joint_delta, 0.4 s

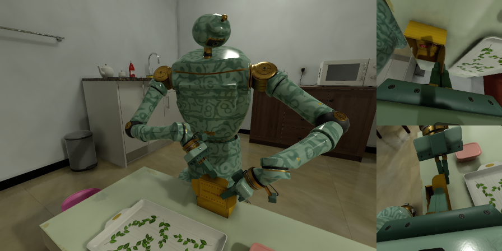R joints 63 23 -73 115 -160 65 -16, 473 87 149, 16 70 -70, 98 -21 1, 0. L joints 69 51 -72 100 117 -61 -59, 505 137 95, -15 -69 -71, 98 -21 1, 1. Torso joints 20. Base. Camera 1045 196 495, -91 -33 -26, -34 94 -1

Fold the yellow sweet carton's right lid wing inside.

R483501495485498478495500 L501500500499501501503499 B500500500
